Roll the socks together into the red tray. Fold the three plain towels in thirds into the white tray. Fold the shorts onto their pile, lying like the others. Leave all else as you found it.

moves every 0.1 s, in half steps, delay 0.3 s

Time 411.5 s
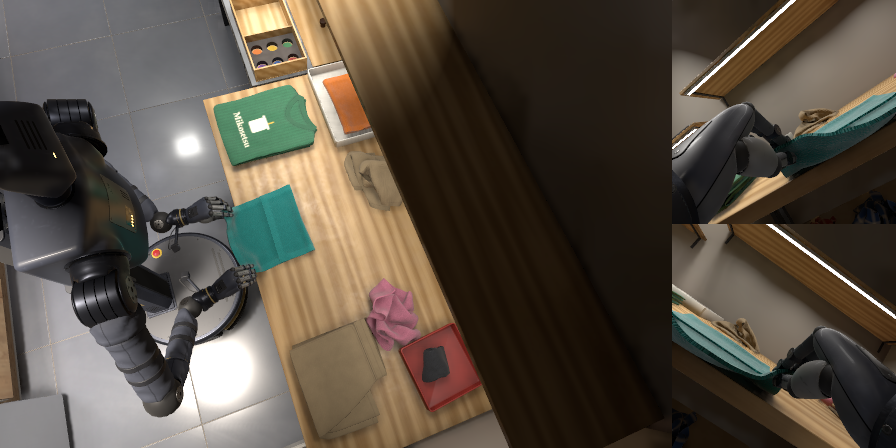C571 R456830318568558545549419532000t515542625i521553626m502548625r487547622l473549610e416776222 L433830367578558523444582484000t516460625i522448626m506446627r487453622l472451609e323790397

R526474515483498526500e534480494 L527470516494502529500
R527478513483500526500t506544474 L530474516494502529500
R529482515484500527500 L532480515494504529500
R530484516484500527500 L532484515494504529500
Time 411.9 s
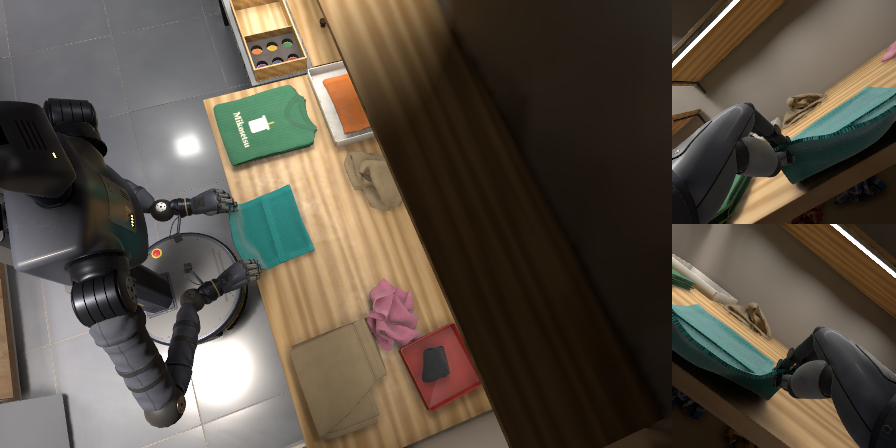C571 R460824320557573538561432541000t515542625i522553627m502548625r487547622l473549610e420771218 L437824369566573518429568481000t516459625i521448626m506445628r487453622l472451609e317789390

R530484516483498526500 L532486515494504532500
R530486516481498527500 L533488516494504532500
R533490516481500527500 L536490517494506532500t506458474
R533492519483500526500 L537492518494504532500
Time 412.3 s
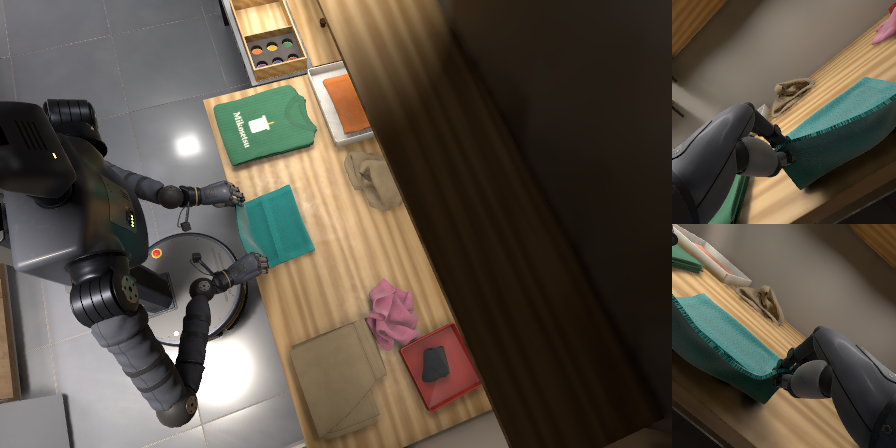C571 R466820323539588527573453549000t515542625i522554627m502548625r487547622l473549610e428768219 L444819373547588512415548479000t515459625i522448626m506445628r487453622l472451609e325793392

R533496519484498527500 L537494518492504531500
R534498518482498529500 L537498518492502531500
R537502518481500527500 L539502517495502531500
R537506521483502526500e552492550 L540506518495502531500
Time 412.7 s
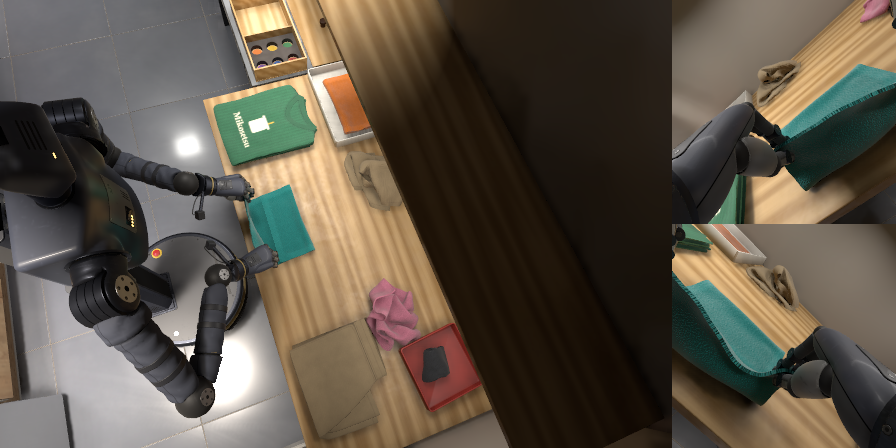C571 R472817326521597514580474555000t515543625i522554627m502548625r487547622l473549610e439767225 L451817376525597506405526480000t515458624i522448626m506445628r487453622l472451609e343797399

R537510521483502526500 L541508517494500532500e591488522
R538512520481500527500 L541512520494500532500e591482532
R538514520481500527500 L540514521495500531500e586480523
R537514521483500526500 L540514518495500531500e580476518
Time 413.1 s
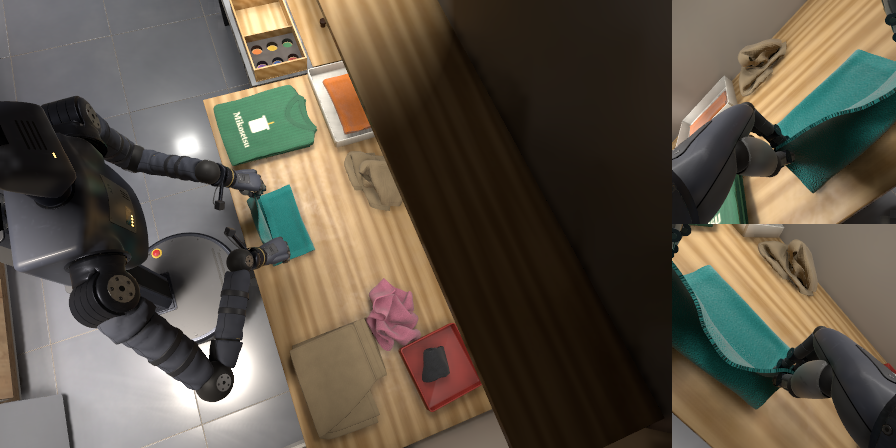C571 R478818329504600503582495557000t515543625i522554627m502548625r487547622l473549610e450765235 L457817379506600502402506481000t515458624i522448626m506445628r487453622l472451609e362798401

R534518518483502526500 L537516515495500531500e578468522
R533522516483502526500 L534520515495500531500e572464525
R530526516483500526500 L533526516494500529500e568464520
R530530516484500524500 L532530515494500529500e567462516
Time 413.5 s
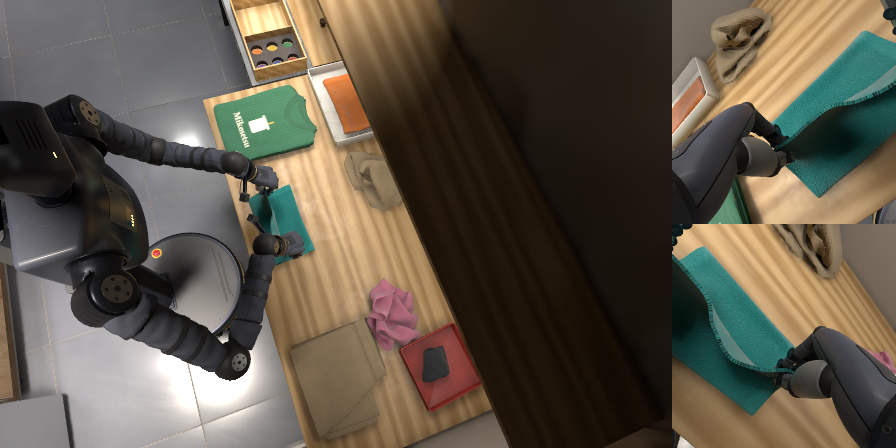C571 R487821334482598487580522556000t515543625i522554627m502548625r487547622l473549610e459764247 L466820384479598496404479481000t515458624i522448626m506445628r487453622l472451609e380793406

R527532513486500523500 L527532513495500528500e562462510
R523530511486500520500 L525530513495500525500e554468498
R517524507489500515500 L518524508497500518500
R510518505492500509500 L511516506498500513500
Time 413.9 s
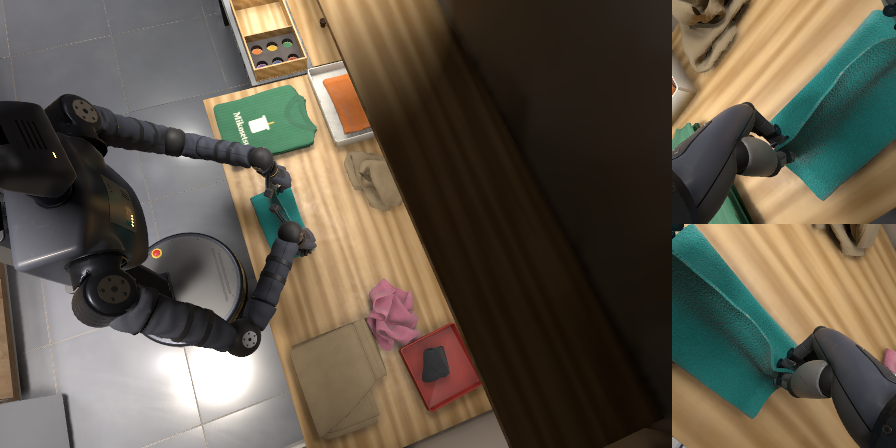C571 R493826337464590475574544551000t515543625i522554627m502548625r487547622l473549610e464764261 L472826387457590492412457483000t515458624i522448626m506445628r487453622l472451609e396785411

R504508502497500505500 L504508502
hold
hold
hold
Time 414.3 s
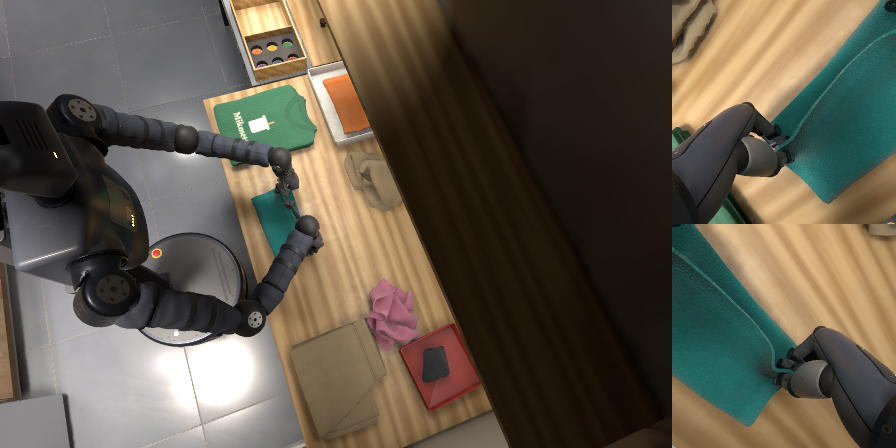C571 R496832339453582468568557547000t515543625i522555627m502548625r487547622l473549610e466764272 L475831389444582490419443485000t515458624i522448626m506445628r487453622l472451609e405780409

hold
R501500502499502498500 L504500502
R504500502 L508502503500502500500
R507502502500502500500 L510500505
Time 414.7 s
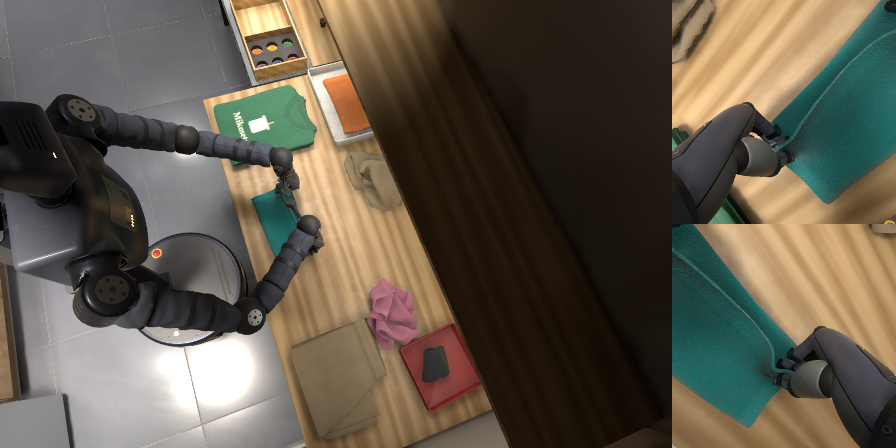C571 R496832339452582468567558547000t515543625i522555627m502548625r487547622l473549610e466764273 L476831389444582489419443485000t515458624i522448626m506445628r487453622l472451609e405780409

R507502502t506542475 L508500503500502500500t506459475i496527486
Rt504532483i497478490m503494496r500502500l499502500 Lt504469484i497520491m499514493r500498500l500497501
R501498502t501511495i499493497m502502499r500507500l499506500 Lt502489495i499506497m498505496r500493500l500494501
R500498500t500495499i499501498m501508500r500508500l500509500 L500498500t500504499i499494500m498499497r500489501l500491501
